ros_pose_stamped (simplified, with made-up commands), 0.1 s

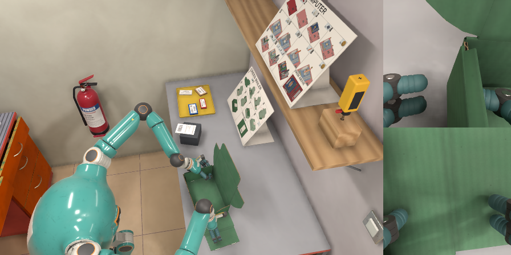R 604 -88 21, 18 0 -98, 13 -99 2, 84, tips 0 -50 146, 12 50 147, -12 53 147. L 638 237 39, 71 9 -69, 13 -99 -1, 38, tips 0 29 130, 12 -26 131, -12 -26 130. Base. Camera 489 -701 1404, 5 68 -73, 99 -13 -5
right_pose: {position: {x: 0.6038, y: -0.0876, z: 0.0206}, orientation: {x: 0.994, y: 0.067, z: 0.091, w: 0.006}}
right_gripper: {position: 0.0842}
right_thumb: {thumb_x: 0.0000, thumb_y: -0.0500, thumb_z: 0.1455}
right_index: {index_x: 0.0115, index_y: 0.0499, index_z: 0.1468}
right_middle: {middle_x: -0.0115, middle_y: 0.0527, middle_z: 0.1466}
left_pose: {position: {x: 0.6377, y: 0.2366, z: 0.0390}, orientation: {x: -0.919, y: -0.057, z: -0.390, w: 0.027}}
left_gripper: {position: 0.0383}
left_thumb: {thumb_x: 0.0000, thumb_y: 0.0294, thumb_z: 0.1296}
left_index: {index_x: 0.0115, index_y: -0.0256, index_z: 0.1307}
left_middle: {middle_x: -0.0115, middle_y: -0.0265, middle_z: 0.1304}
base: {forward: 0.0000, left: 0.0000, turn_left: 0.000}

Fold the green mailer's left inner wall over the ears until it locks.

right_pose: {position: {x: 0.6042, y: -0.0877, z: 0.0185}, orientation: {x: 0.994, y: 0.066, z: 0.091, w: 0.007}}
right_gripper: {position: 0.0865}
right_thumb: {thumb_x: 0.0000, thumb_y: -0.0525, thumb_z: 0.1455}
right_index: {index_x: 0.0115, index_y: 0.0513, index_z: 0.1468}
right_middle: {middle_x: -0.0115, middle_y: 0.0520, middle_z: 0.1468}
left_pose: {position: {x: 0.6381, y: 0.2363, z: 0.0386}, orientation: {x: -0.918, y: -0.059, z: -0.390, w: 0.031}}
left_gripper: {position: 0.0362}
left_thumb: {thumb_x: 0.0000, thumb_y: 0.0278, thumb_z: 0.1290}
left_index: {index_x: 0.0115, index_y: -0.0249, index_z: 0.1304}
left_middle: {middle_x: -0.0115, middle_y: -0.0263, middle_z: 0.1305}
